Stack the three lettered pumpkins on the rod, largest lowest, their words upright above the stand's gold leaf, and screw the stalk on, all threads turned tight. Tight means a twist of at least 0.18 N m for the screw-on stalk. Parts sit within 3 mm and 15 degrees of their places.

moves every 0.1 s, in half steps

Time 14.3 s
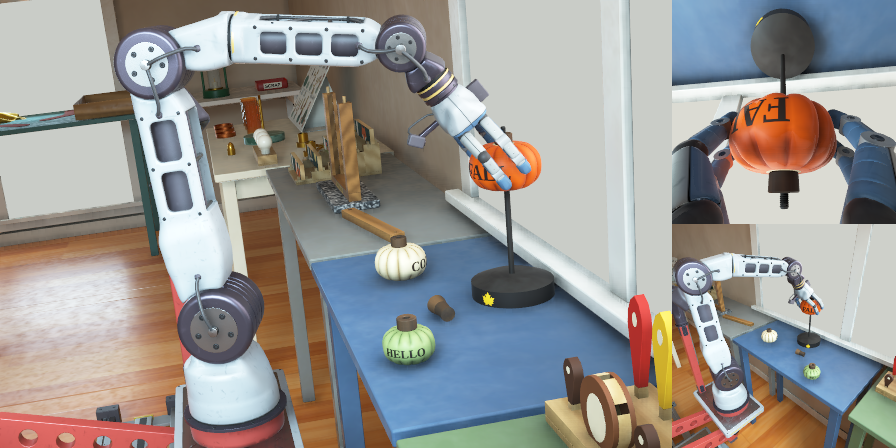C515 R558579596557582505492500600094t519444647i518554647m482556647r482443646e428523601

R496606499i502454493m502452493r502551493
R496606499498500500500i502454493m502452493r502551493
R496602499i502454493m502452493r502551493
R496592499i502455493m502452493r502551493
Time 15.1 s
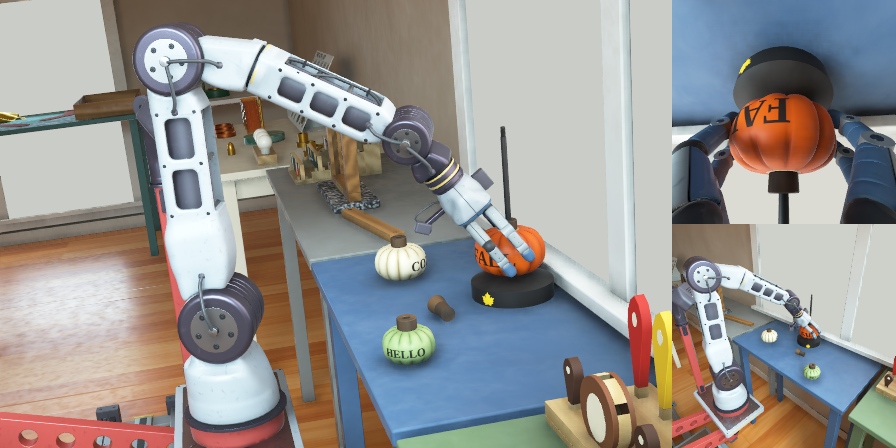C515 R558611596557582504492501600093t519444647i518554647m482556646r482443646e436522600

Ri502455493m502452493r502551493
Ri502455493m502452493r502551493
Ri502455493m502452493r502551493
Rt499520501i501465497m501463498r501539498
Rt500507501i500488501m500487501r500514501
R498498500t500499500i500501500m500501500r500500501
Rr500499500
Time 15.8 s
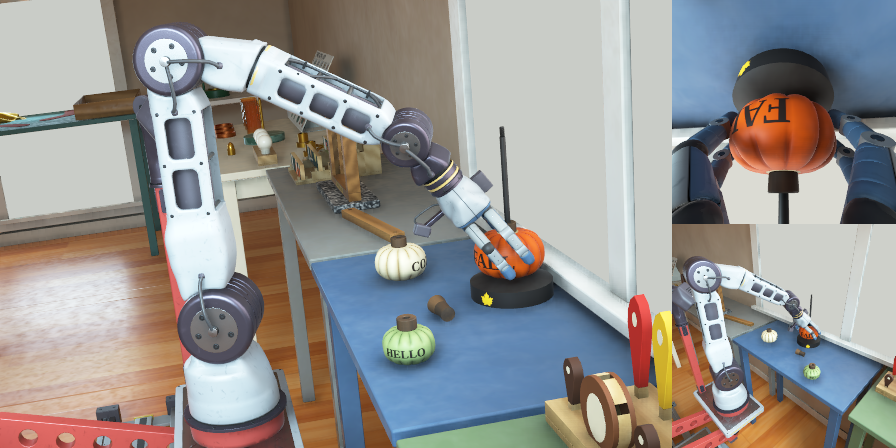C515 R558612596557582504492501600097t519442647i518556647m482558646r482441647e436522600

hold
Rt500499500i500500501m500500501
Rt500498500i500502500m500502500r500498500
Rt500493500i500507500m500506500r500494500
R496494499i500509500m500506500r500492500
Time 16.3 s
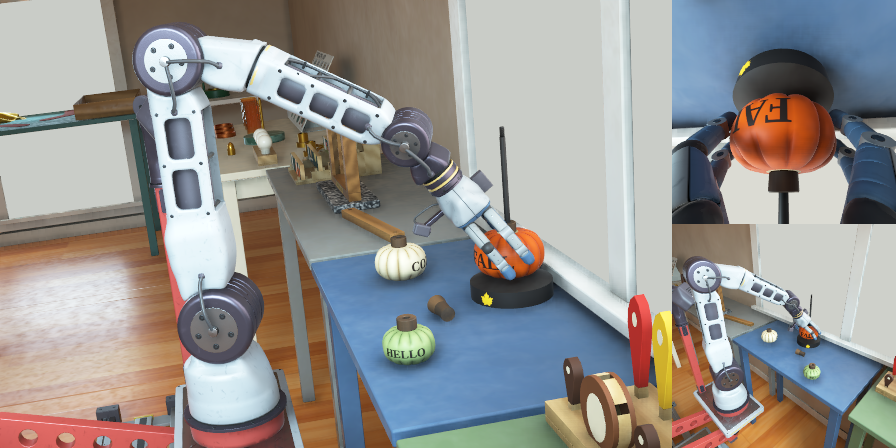C515 R558611596557582504492501600103t519439647i518559647m482561647r482438646e436522600

R486480498i500506499r500496500
R472462498r500501500
R456440500502498500500r500502500
R441428502502494500500
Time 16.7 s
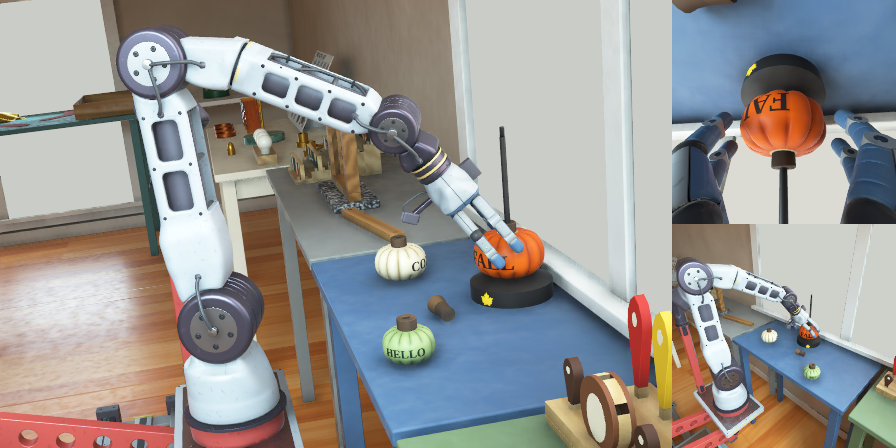C515 R552604595557582505491500600114t519435647i518564646m482565647r482435646e427523601

R434436509500488500500
R426458520500478502500
R416480534500464502500
R408498547500452502500
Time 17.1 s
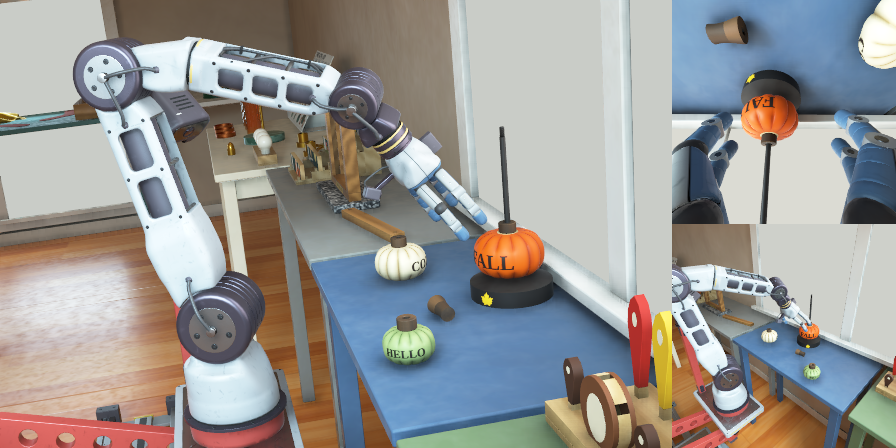C515 R536594600555582514476500597114t519435647i518565646m482565647r482435646e409527604

R405512557500446500500
R406522561502444500500
R412530562502444500500
R427536558502448502500
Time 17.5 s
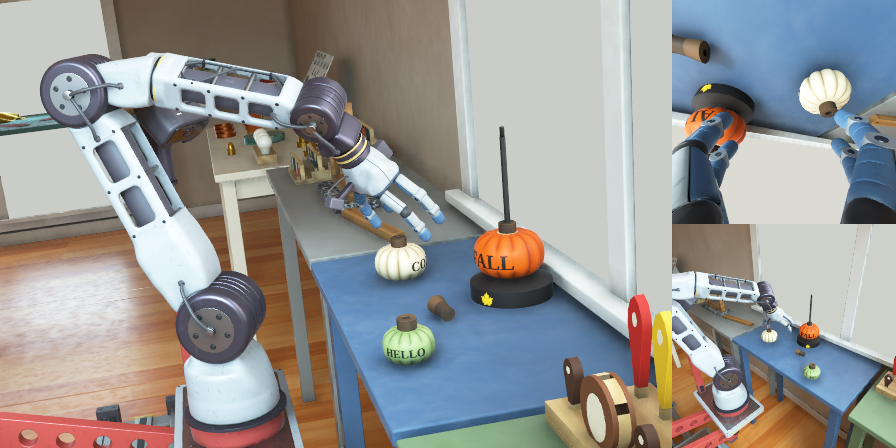C515 R517598613546582534440501580114t519435647i518565646m482565647r482435646e396532607

R448542551502460502500
R474544543500474500500
R495542534500486500500
R505534521
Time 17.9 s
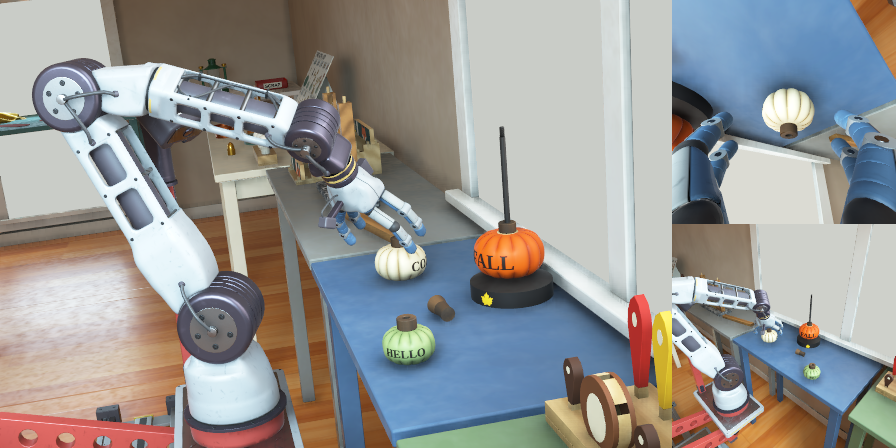C515 R510607623538582543425501566114t519435647i518565646m482565647r482435646e395532604

R505520511
hold
R500500500500498500500
hold
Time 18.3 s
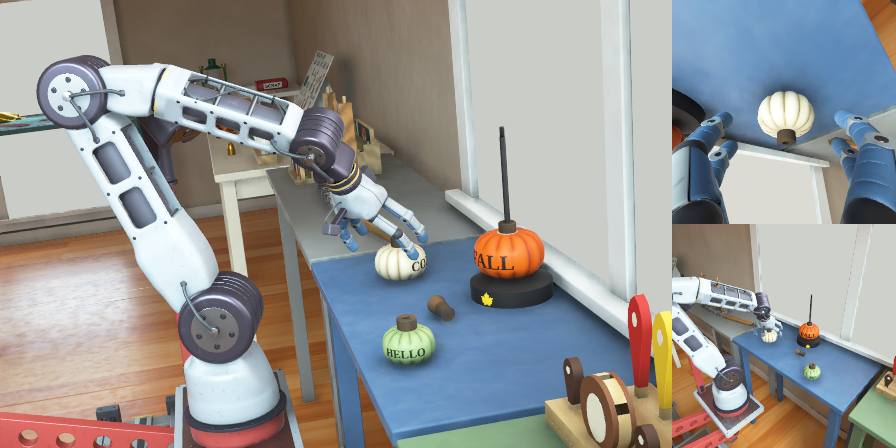C515 R510609624537582543424500565114t519435647i518565646m482565647r482435646e397531602

hold
R505512507t500502499i500496500m500497500r500503500
R510526516t500505499i500494500m500495500r500505500
R515540524t500504500i500494500m500495500r500505500
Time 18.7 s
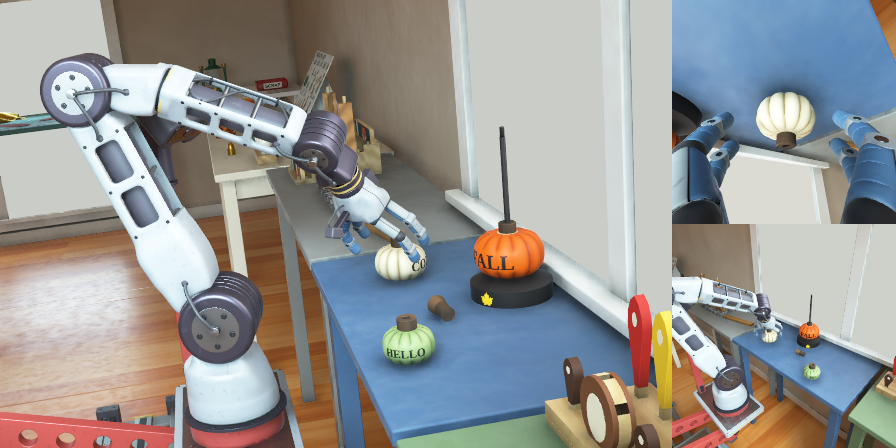C515 R512612625537582544424500565108t519437646i518561646m482563647r482437646e399530601

R516544527t500504500m500495500r500505500
R517540523r500503500
R514532516t500502500
R510522512t500501501i500494501m500495501r500506501
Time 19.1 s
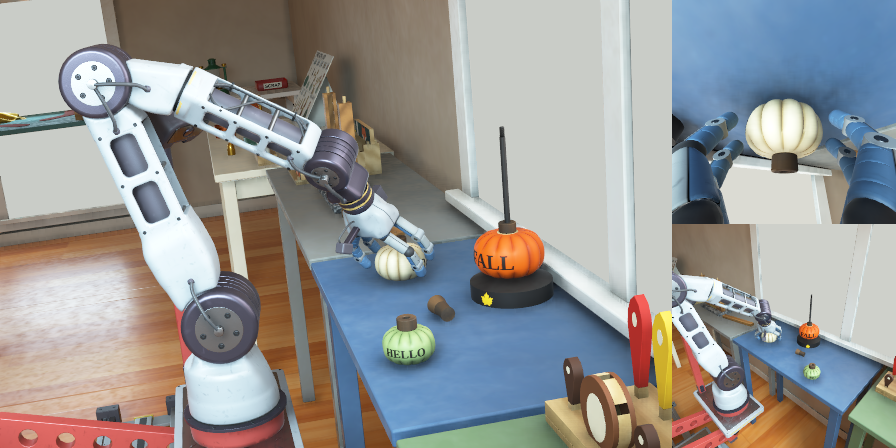C515 R515620630537582544424500565101t519441647i518558646m482558647r482442646e407527598

R505514507t500507501i500486501m500486501r500514501
Rt499500500i500499500m500499500r500501500
Rt500499499i500505499m500504499r500495499
Rm500508499
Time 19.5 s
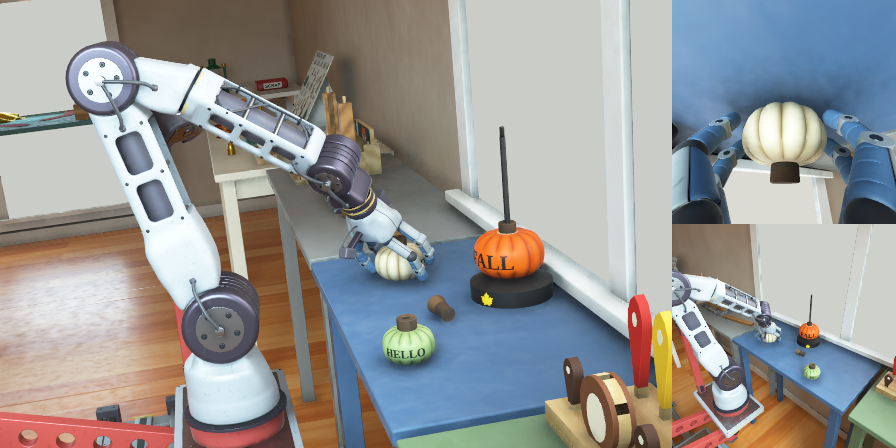C515 R516622631537582544424500565094t518443647i518553647m482554647r482446647e409527598

Ri500505500
Rt500503500i500497500m500498500r500502500
R500500502t500507500i500493500m500493500r500507500
R502500502t500510500i500489500m500490500r500510500
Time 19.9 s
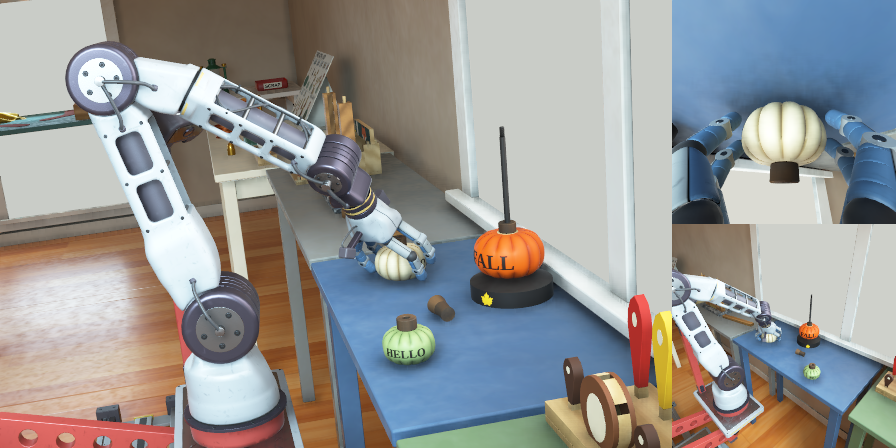C515 R516622631537582544424500565090t519447646i518553646m482553647r482447646e409527597

R502500502t500511500i500489500m500489500r500511500
Ri500488500m500489500r500512500
Rt500502500i500499500m500501500r500501500
Rt500504500i500483499m500483499r500518499
